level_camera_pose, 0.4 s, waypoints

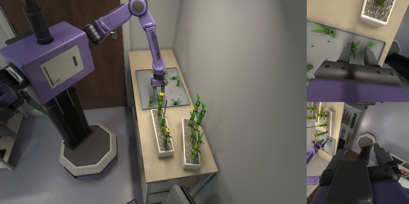R -340 488 306, 27 95 13, -69 28 -66, 94. L 95 927 820, 8 94 -32, -97 0 -26, 40. Base. Camera 1014, 5 77 63, 100 -6 0
R415622327527595513431528434094 L524732455508594468403500474040 B500500500

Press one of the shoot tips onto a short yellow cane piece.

R415622326 L526734457506595469402500482040
